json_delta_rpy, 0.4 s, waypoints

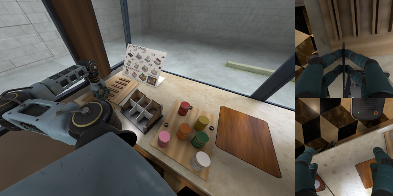R 342 -328 334, 0 0 -100, 0 100 0, 112, tips 19 -66 131, 19 66 131, -19 66 131, -19 -66 131. L 125 623 104, 2 -2 -100, 95 31 1, 0, tips 19 6 130, 19 -7 131, -19 -7 131, -19 7 131. Base. Head 55 45. Camera 97 67 566, 40 58 -71, 82 -57 0

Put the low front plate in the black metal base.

{"right": {"position": {"x": 0.1, "y": -0.1, "z": 0.0}, "rotation": {"roll": 0.1, "pitch": 0.0, "yaw": 0.0}}, "left": {"position": {"x": 78.9, "y": -139.4, "z": 11.3}, "rotation": {"roll": -3.4, "pitch": -1.6, "yaw": -9.0}, "thumb": {"thumb_x": 0.0, "thumb_y": -19.9, "thumb_z": -11.5}, "index": {"index_x": 0.0, "index_y": 30.2, "index_z": -19.8}, "middle": {"middle_x": 0.0, "middle_y": 31.2, "middle_z": -20.8}, "ring": {"ring_x": 0.0, "ring_y": -28.0, "ring_z": -19.1}}, "base": {"forward": 0.0, "left": 0.1, "turn_left": 0.0}}
